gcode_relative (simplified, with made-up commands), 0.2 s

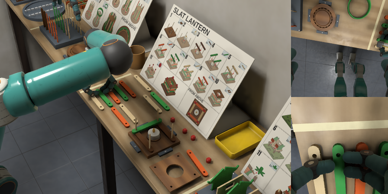R 493 -73 4, 0 -1 -100, 99 -12 1, 11, tips 0 -15 129, 12 12 130, -12 13 130. L 509 129 263, 0 0 -100, 0 -100 0, 126, tips 0 75 145, 12 -74 147, -12 -74 147. Base. Camera -110 -1078 953, 49 60 -64, 77 -63 0

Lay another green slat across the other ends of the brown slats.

T1 G91 G1 X-0.8 Y0.1 Z0.0 A0.0 B0.0 C0.0 S0.0
T1 M100 (thumb) 0.0 1.1 0.3
T1 M100 (index) 0.0 -2.0 -0.2
T1 M100 (middle) 0.0 -1.1 0.8
